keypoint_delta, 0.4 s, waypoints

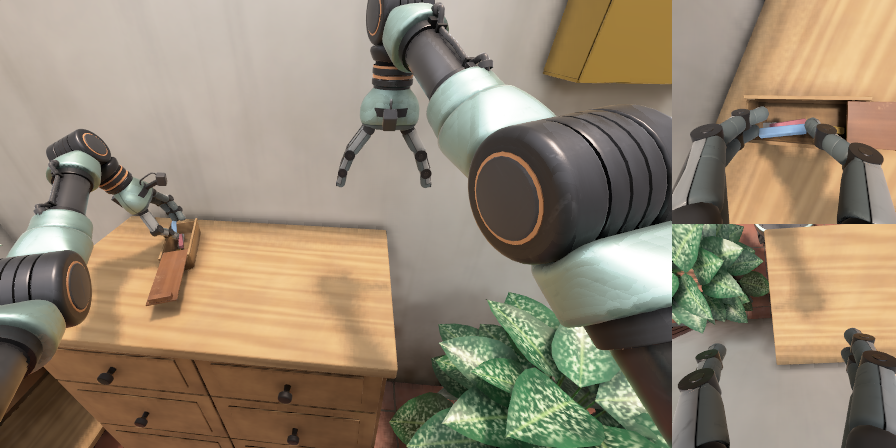R 83 218 473, 0 100 0, -100 0 10, 126, tips 0 -75 146, 12 74 147, -12 74 147. L -398 403 599, 36 89 29, 25 20 -95, 45, tips 0 32 145, 12 -25 146, -12 -35 147. Camera 475, 0 56 83, 100 0 0

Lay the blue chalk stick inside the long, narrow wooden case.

R499500500 L503525503498497514505503485t500493499i500500500m500512498
